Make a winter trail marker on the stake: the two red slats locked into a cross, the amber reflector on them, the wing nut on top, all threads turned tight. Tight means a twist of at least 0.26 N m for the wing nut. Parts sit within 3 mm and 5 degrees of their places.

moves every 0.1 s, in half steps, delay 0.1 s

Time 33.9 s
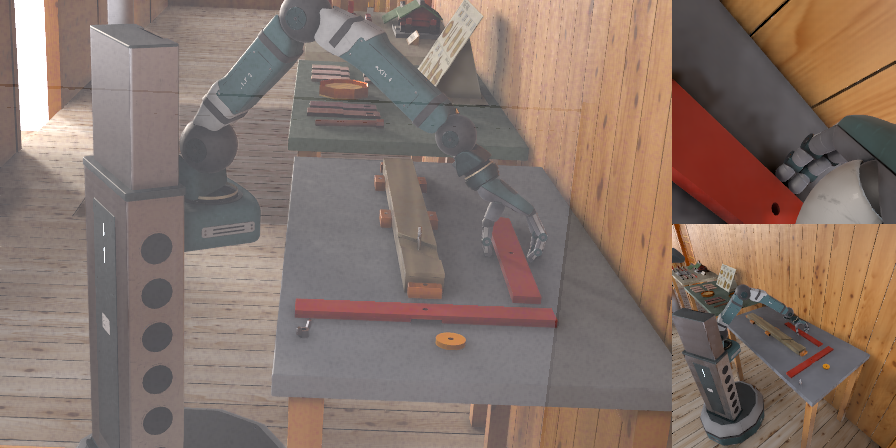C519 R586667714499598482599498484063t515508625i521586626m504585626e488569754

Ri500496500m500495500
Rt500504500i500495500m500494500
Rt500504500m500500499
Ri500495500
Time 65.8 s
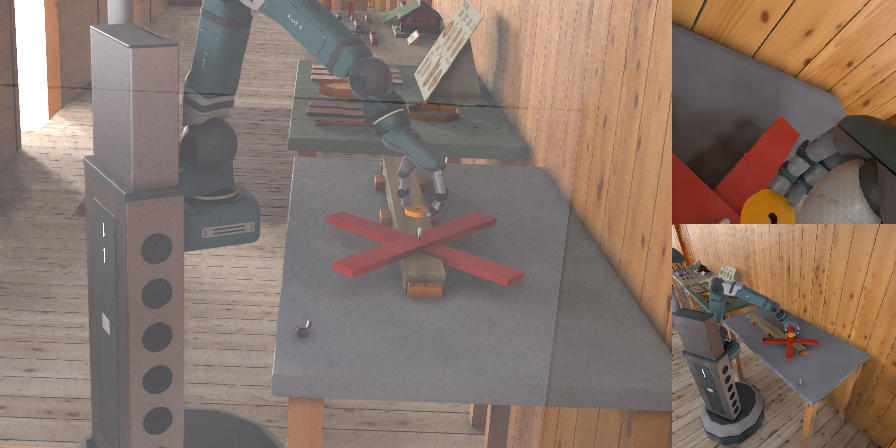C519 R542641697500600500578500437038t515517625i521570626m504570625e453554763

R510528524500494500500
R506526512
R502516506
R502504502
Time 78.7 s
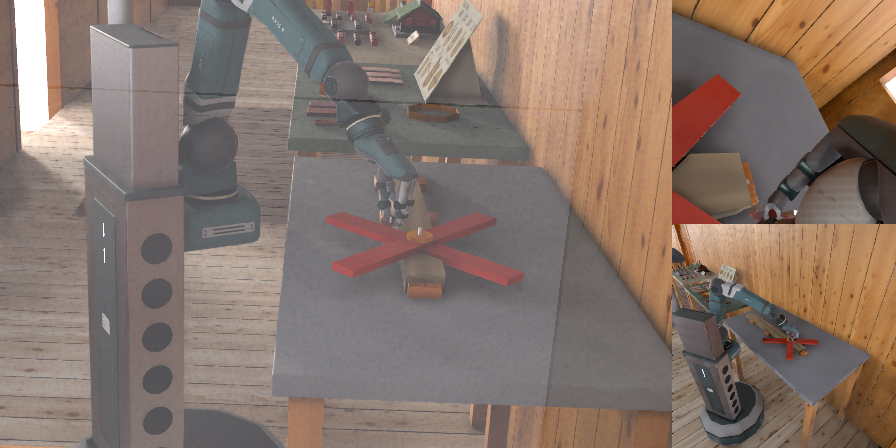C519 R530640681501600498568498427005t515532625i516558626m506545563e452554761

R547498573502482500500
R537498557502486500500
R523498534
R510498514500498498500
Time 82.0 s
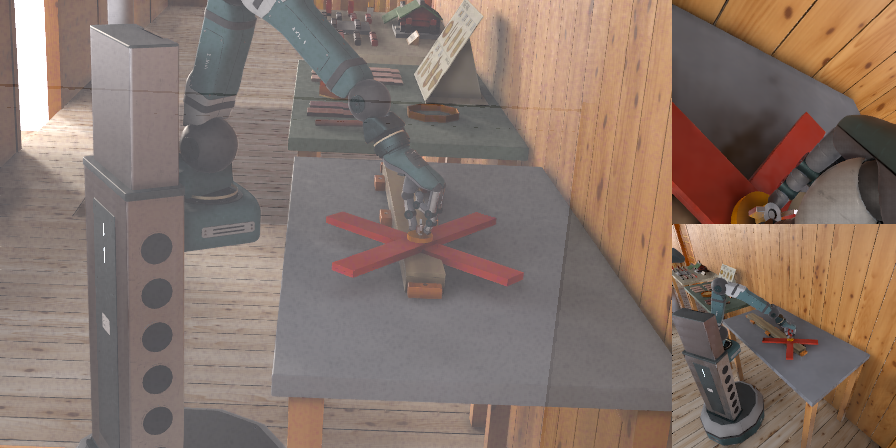C519 R543651701501600499580498440007t515530625i516559626m506545563e456554762

Rt500493499i499511499m500497504
Rt500497499i499506500m500499505
Rm500499508
R500486500t500502500
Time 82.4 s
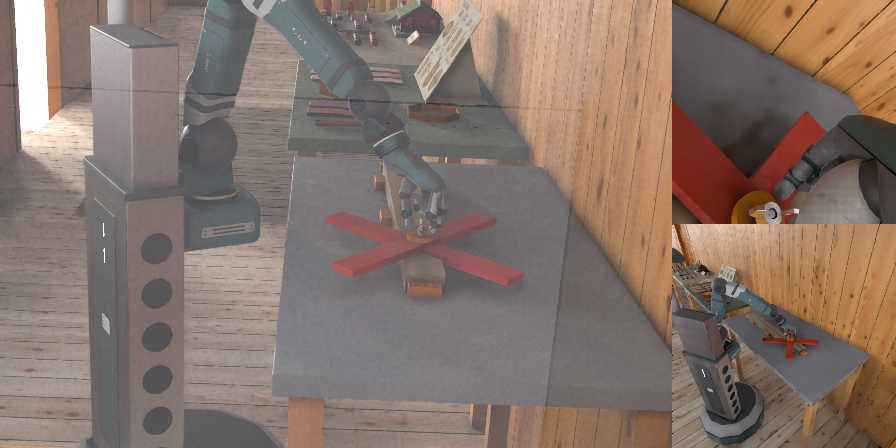C519 R543651701501600499580498440018t515524624i515569625m506543568e456554762

R500466500m500500505
R496456502496500494500
R488464504490500486500m500500502
R482476506486502480500
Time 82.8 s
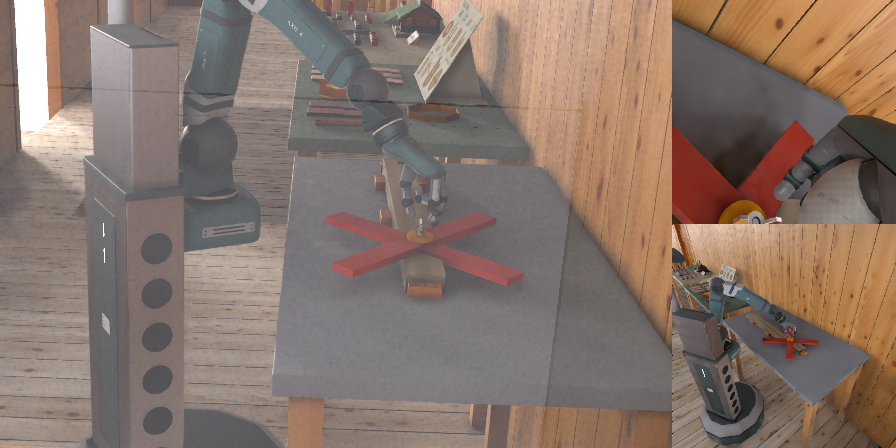C519 R543645701504600497580494440016t515525624i515569625m506543573e453553764

R480484506484502478500
R480490506484502478500
R480494506484502478500
R486494504488500484500
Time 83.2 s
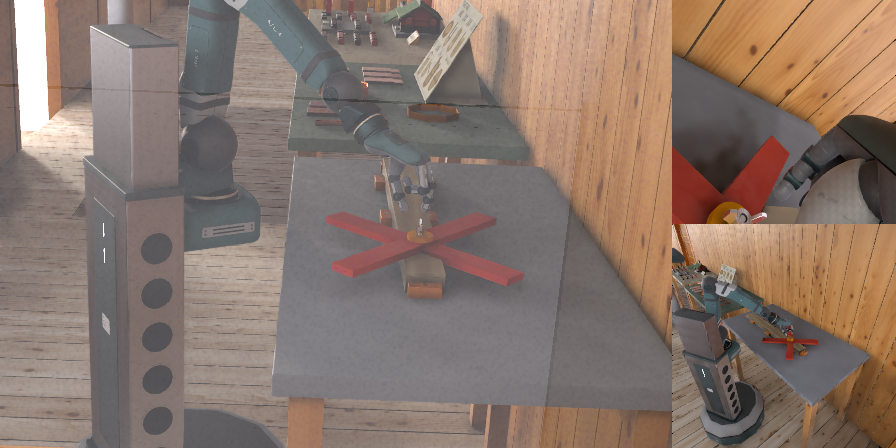C519 R539642702520597484576474441016t515525624i515569625m506543574e445552770

R494496502494500492500
hold
R500498500
hold
Rt504502500i500504501m500500502
Rt527513498i500520500m499501514
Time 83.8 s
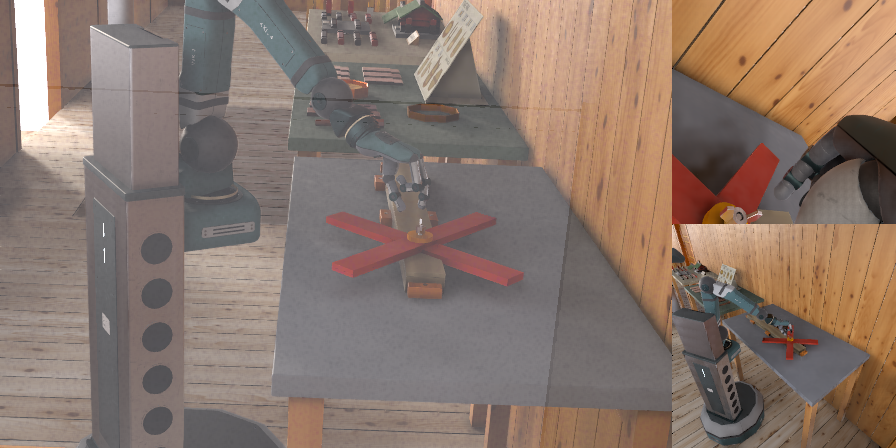C519 R538642702526595480575467442016t515525624i515569625m506543574e442552772

Rt547533486i501548491m497530546
Rt546551469i510563476m496582544
Rt522559457i508549475m498601514
Rt494550461i509524483m501576486
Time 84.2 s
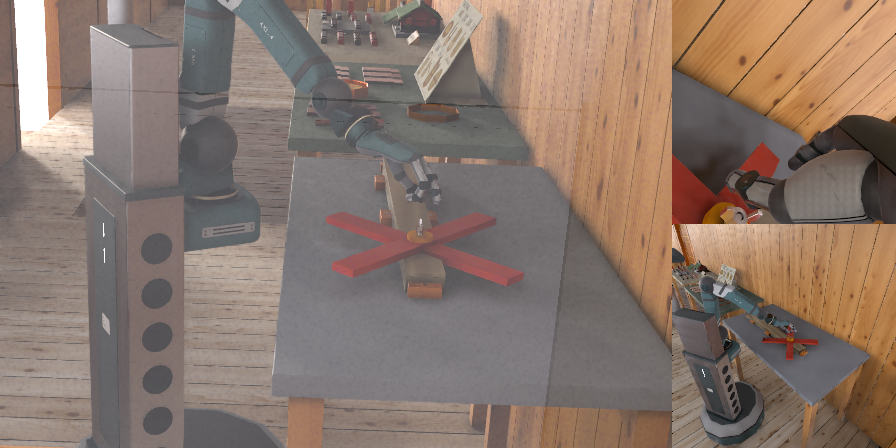C519 R538642702526595480575468442025t561554612i517615618m503572621e442552772

Rt486530477i505508493m502533482
Rt493510491i502499502m501508494
Rt497494505i494478518m500481511
Rt494478513i491445528m499433515
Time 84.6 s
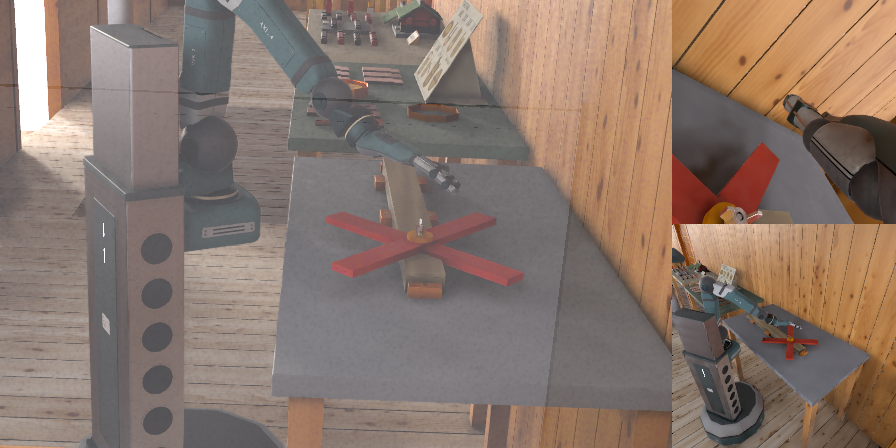C519 R538642702526595480575468442026t559603574i526640601m504648608e442552772

Rt483465513i492422520m501404483
Rt471457503i498432506m502423457
Rt473464494i500460497m502464457
Rt480475494i501486497m501492479
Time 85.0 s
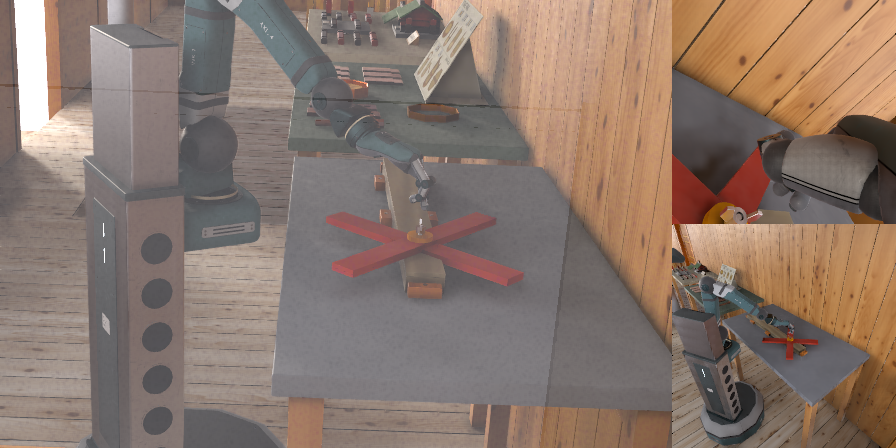C519 R538642702526595480575468442000t542570588i516563628m505552599e442552772

Rt490489497i500497499m501498493
Rt496497497i500498499m500499495
R500510502t498498499m500500496
R500530504t498498498i500498500
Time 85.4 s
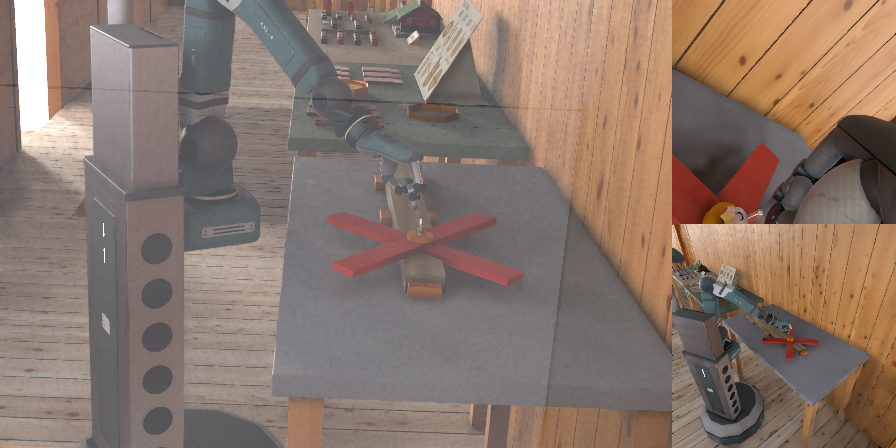C519 R538642702526595480575468442000t523546582i517549625m506543577e442552772

R500542504500498500500
R500542502i500499500
R500530502
R500512500500500500500
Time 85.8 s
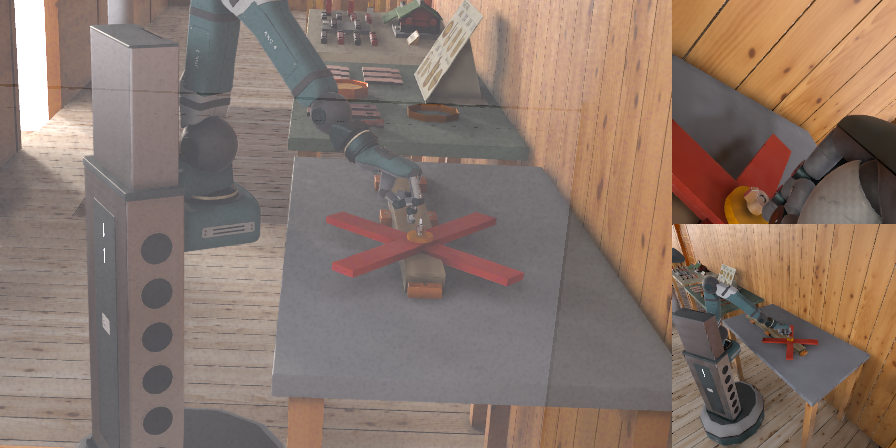C519 R538650703526595480575467442000t521544581i517547624m506544574e447552769

R500500500
hold
hold
R504498510500498500500
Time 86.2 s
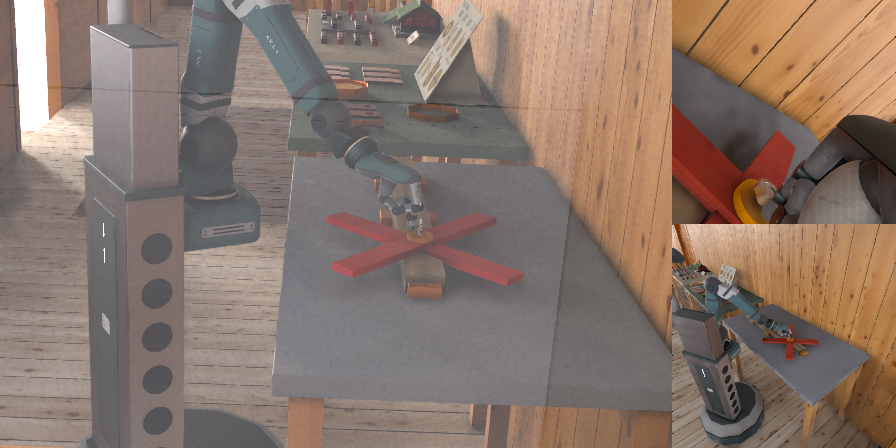C519 R538651703526595480575467442000t521544580i517547624m506544574e448552768

R510498518500496500500
R522498516500494500500
R534498509500494500500
R538498497
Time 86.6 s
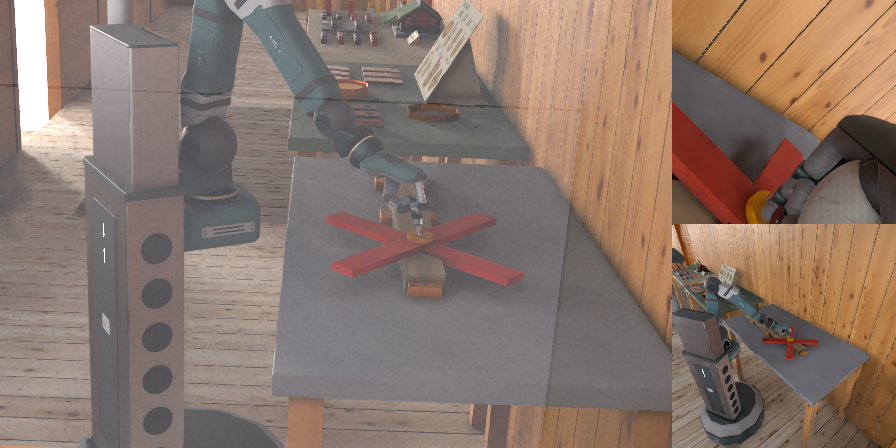C519 R541651706526595481577467445000t521544580i517547624m506544574e448553768

R534498483i500502501
R521498472500502500500
R509498464500506500500i499504501
R491498466500508500500i499504501
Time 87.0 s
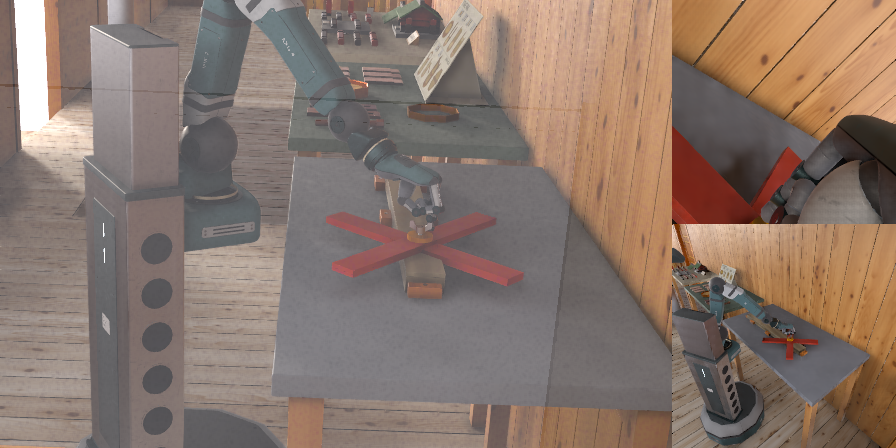C519 R547652701526595481576468444000t521544580i518546624m506544574e454554763

R475498472500508500500i499504501
R464496483498508500500
R460498495500506500500
R462498511500504500500i499505502
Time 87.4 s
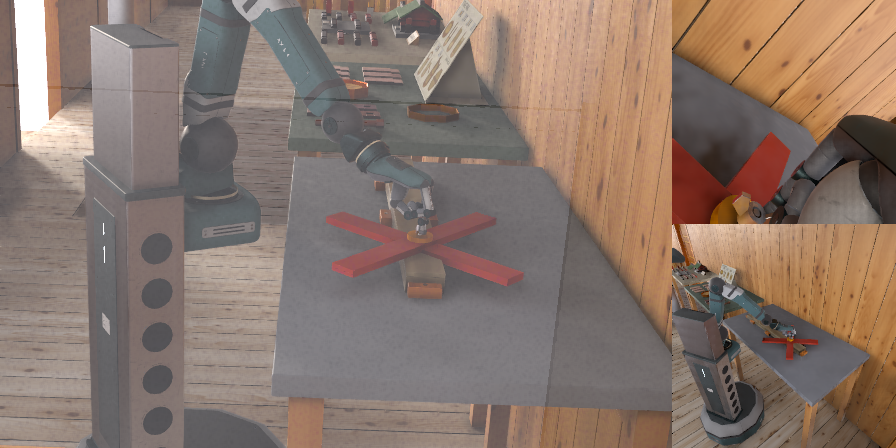C519 R542652697525595480574468441000t521544580i517547624m506544574e453553764

R468498523500500500500
R483498532500496500500i499504501
R499498536500492500500i500501500
R517498532500492500500i500499500
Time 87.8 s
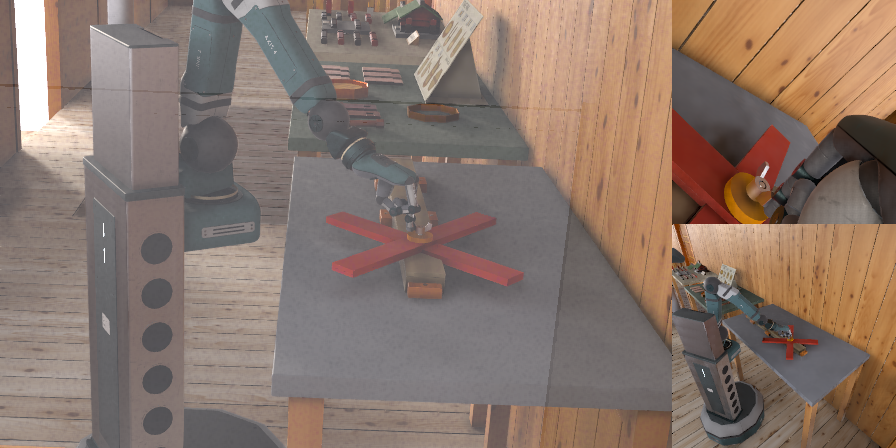C519 R537651702526594480574467441000t521544580i517551626m506544574e448553768

R530498525500490500500
R538498513500492500500i500499500
R542498499
R536498483
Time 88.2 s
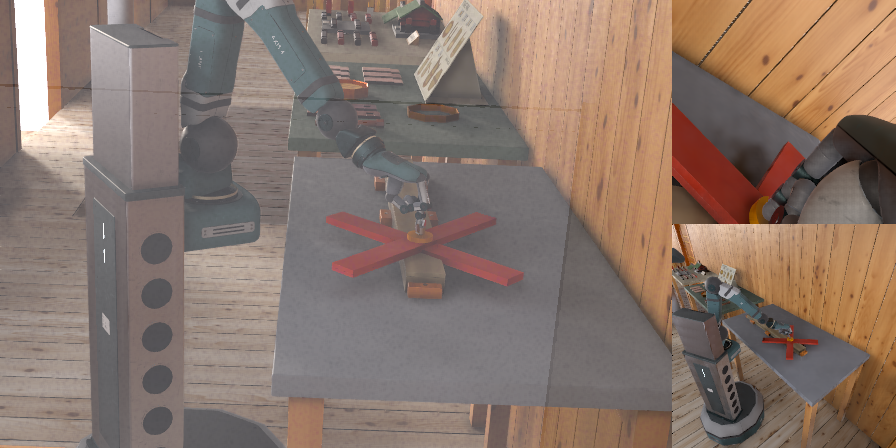C519 R543651706527594481577467446000t521544580i517548625m506544574e449553767

R525498472500502500500
R509498466500504500500i499504501
R493498466500508500500
R477498472500508500500
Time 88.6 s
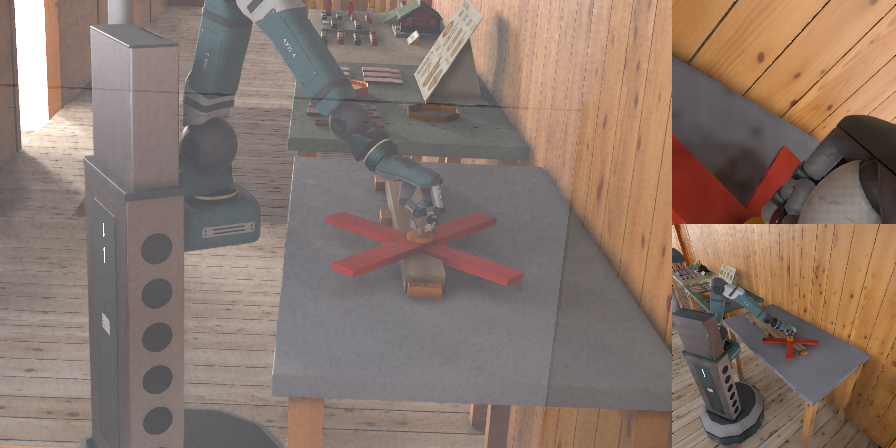C519 R547652700526595481576468444000t521544580i518546624m506544574e454554764

R468496479500508500500
R462498493500506500500
R460498509500504500500i499505502
R468498523i499505501
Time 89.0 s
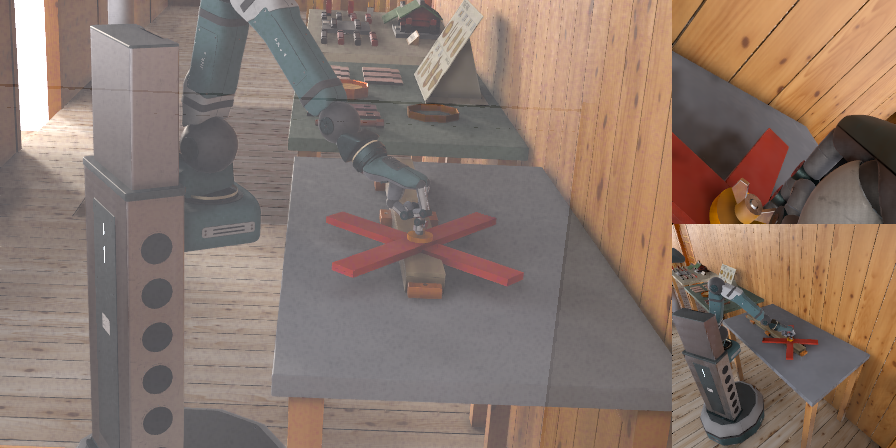C519 R540652697525595480573468440000t521544580i517548624m506544574e452553764

R481498530500496500500i500503501
R497498534500494500500i500501500
R511496534500492500500i500498499
R526498526500490500500i500497499
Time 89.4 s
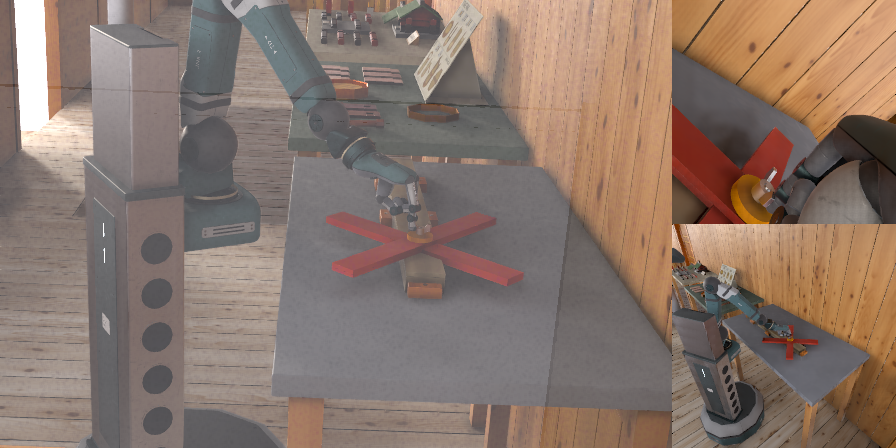C519 R537652703526594480574467442000t521544580i516554626m506544574e447552768

R538498515500492500500i500497499
R542498501500494500500
R538498487i500501500
R527498473500502500500
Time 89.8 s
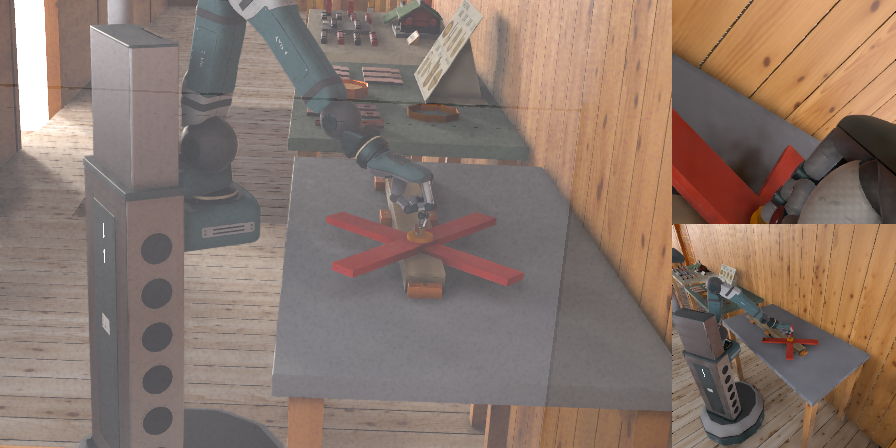C519 R545651705527595481578467446000t521544580i518545624m506544574e450553767

R513498466500504500500i500502501
R495498466500506500500
R481498470500508500500i499503501
R468496479500508498500i499505501
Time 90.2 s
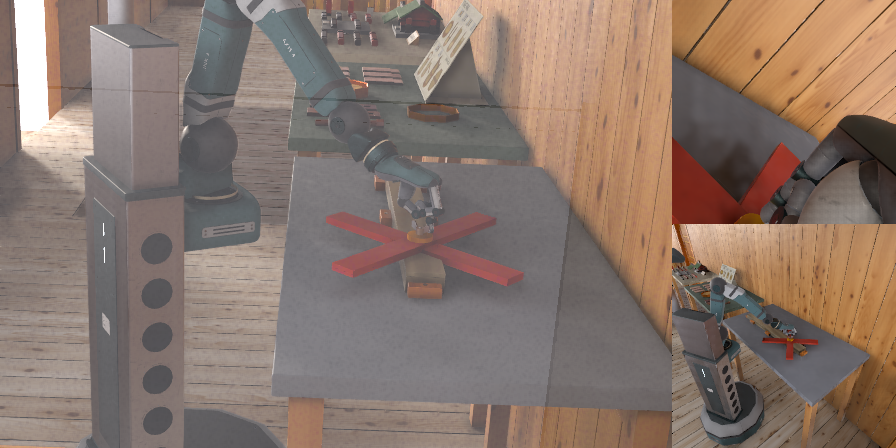C519 R545652698526595480575468443000t521544580i518545624m506544574e454554763

R460498491500508500500i499505501
R460498507i499505501
R466498519i499505501
R479498528500498500500
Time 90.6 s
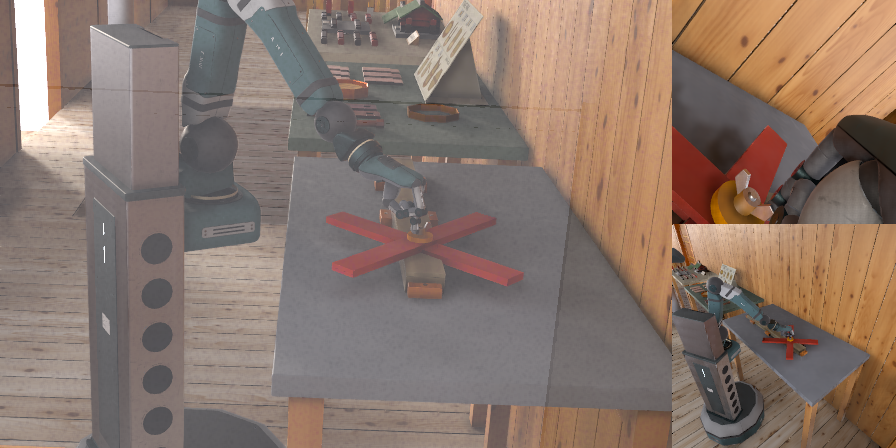C519 R538651698525595480573468440000t521544580i517548625m506544574e451553765

R493498536500494500500
R511498534500492500500
R525498528500490500500
R530498515
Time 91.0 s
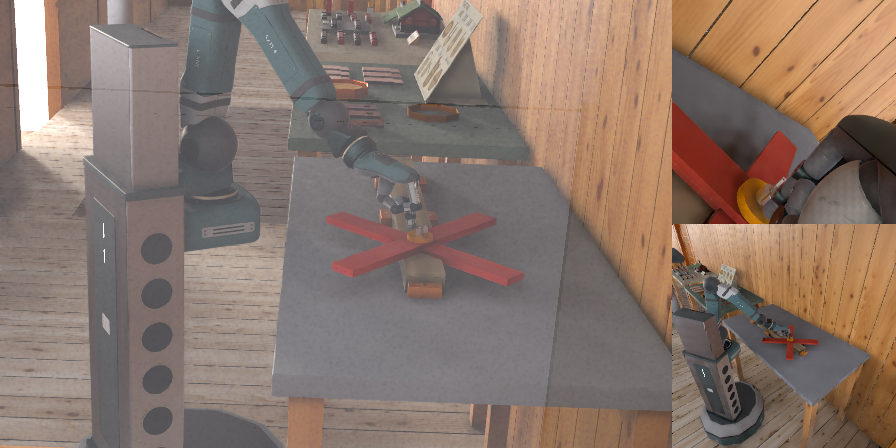C519 R538651705526594480576467443000t521544580i517549625m506544574e447552769

R528498505500496500500
R518498502
hold
R502498500500500500500i499506501
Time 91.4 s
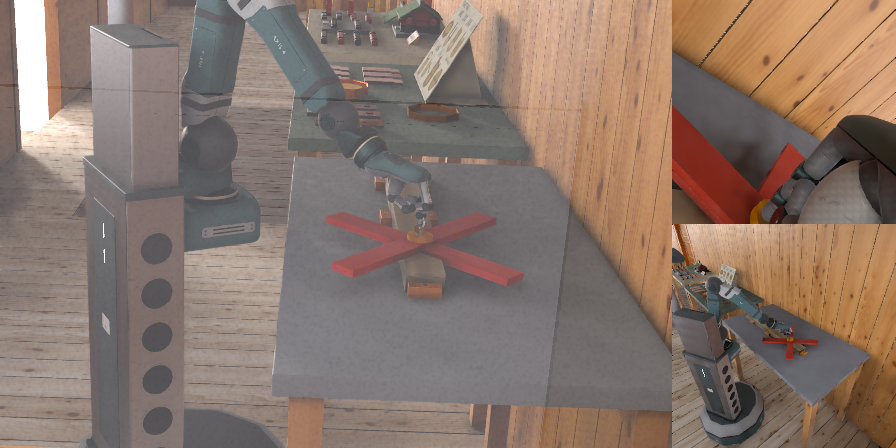C519 R543652706527595481577467446000t521544580i517547624m506544574e449553767

hold
hold
R506498498i499507501
R510498498
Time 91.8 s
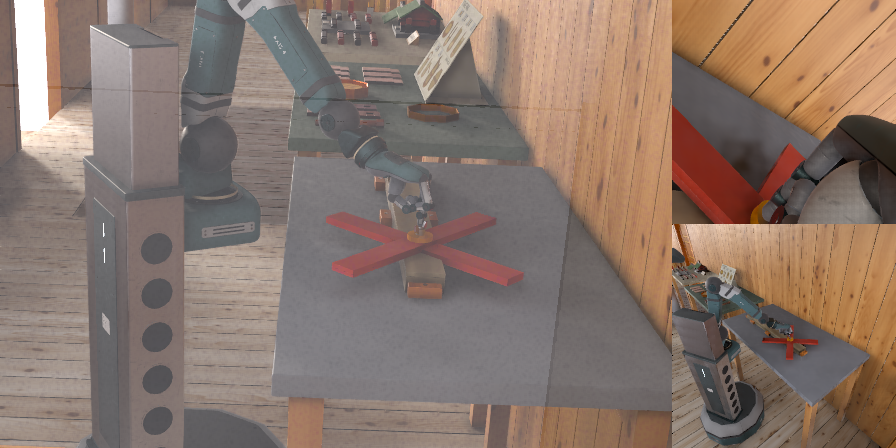C519 R543651706527595481577467446000t521544580i517547624m506544574e450553767

R512498498
R510496496500500500500i499507501
R510496494i498508502
R510498492
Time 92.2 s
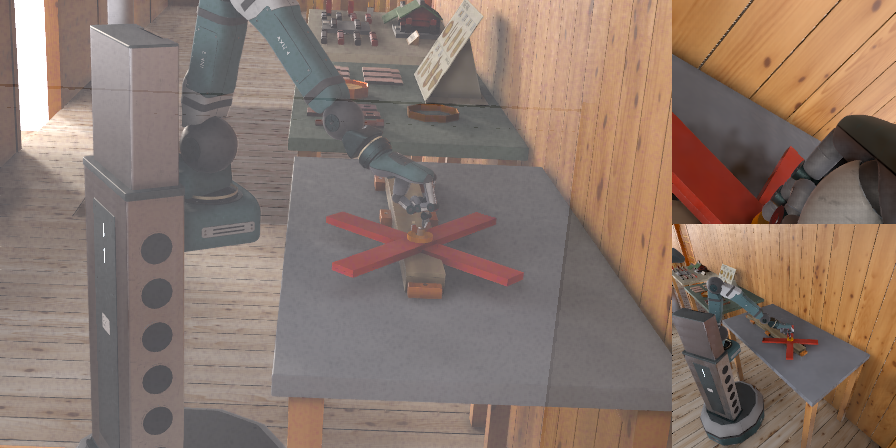C519 R545651705527595482577468446000t521544580i517548624m506544574e451553766

R510498490
R506498490i499507501
R504498490
R502498488500502500500i499506501
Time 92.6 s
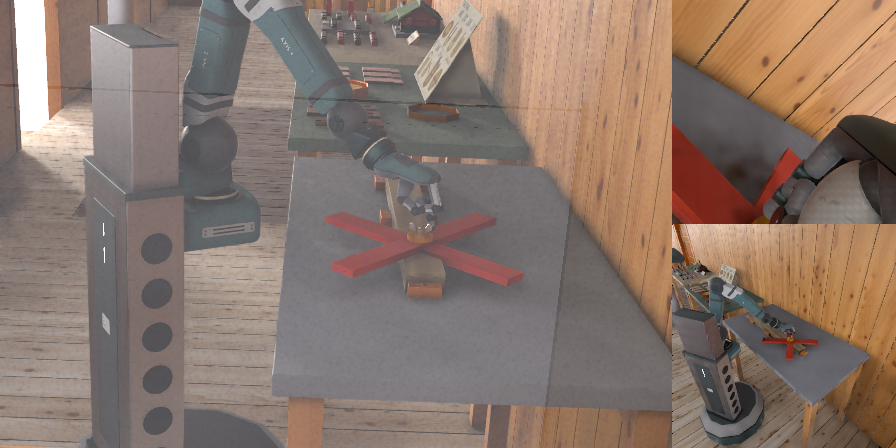C519 R546651703526595481577468446000t521544580i517550625m506544574e453553765

R502498486
R500498488500502500500
R496498488500502500500
R496498488500502500500
